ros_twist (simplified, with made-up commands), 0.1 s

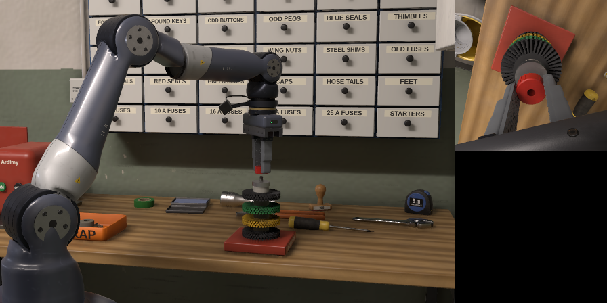R 516 -239 186, 0 0 -100, 65 76 0, 30. Camera -778 -781 406, 89 43 -13, 44 -90 0

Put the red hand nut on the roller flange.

twist: {linear: {x: -0.003, y: 0.002, z: -0.019}, angular: {x: 0.00, y: 0.00, z: 0.00}}
gripper: {position: 0.000}
